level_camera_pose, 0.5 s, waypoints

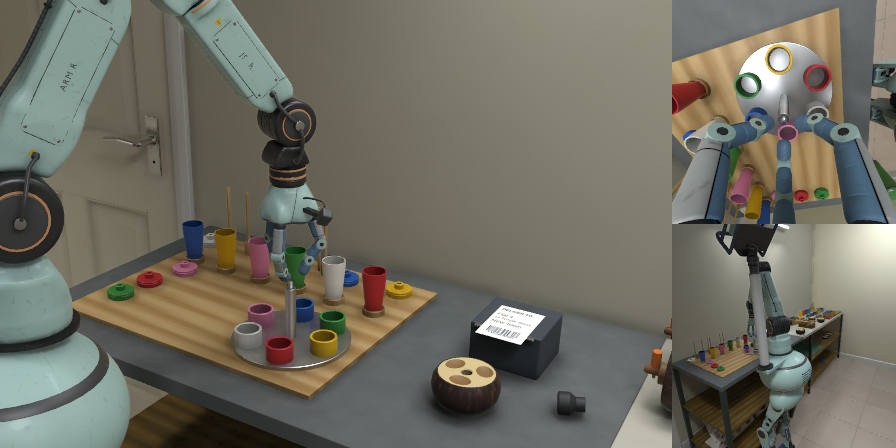R -74 536 1232, 1 100 1, -98 1 -21, 27, tips 0 -21 146, 19 11 146, -19 11 147. Base. Camera 683, 0 35 94, 100 -1 0
R482634558501600501402501479027t500500500i500500500m500500500 B500500500

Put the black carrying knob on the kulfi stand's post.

R482634558500600501433500575016t500505499i494497498m507496498
